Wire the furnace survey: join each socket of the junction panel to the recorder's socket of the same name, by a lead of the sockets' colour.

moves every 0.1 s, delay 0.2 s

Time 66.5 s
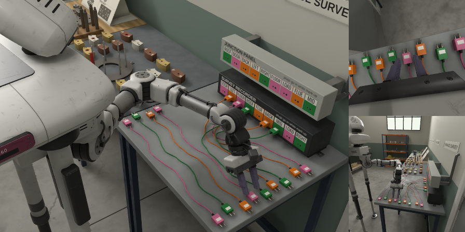C537 R560733449527587458416500445034e472686529

hold
R500500500
R500499500500500500466
hold
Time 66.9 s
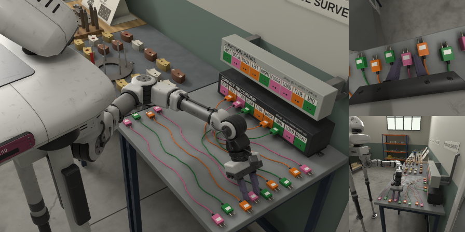C537 R560737448527586458416500445034e472688529

R500500500
hold
hold
hold
hold
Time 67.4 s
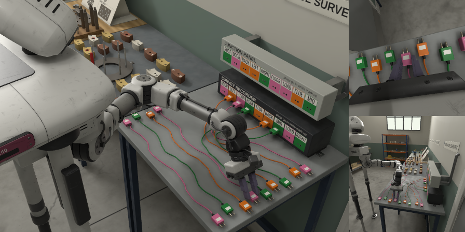C537 R560737448527586458416500445024e472688529

hold
R500493500e501491501
R500483502500499500500e501487501
R500470511500494500500e494484504
R499461521500488500500e486480507
R499458532500484500500e481476508
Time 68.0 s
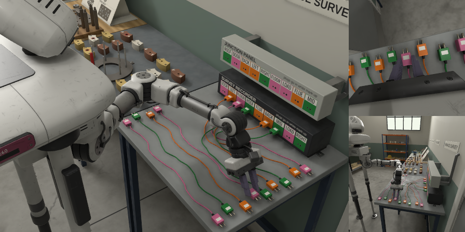C537 R560732449528587458417500444024e473685529

R499460540500482500500e476476509
R498464545500482500500e473478508
R496468548500482500500e471480507
R495473552500482500500e470484506
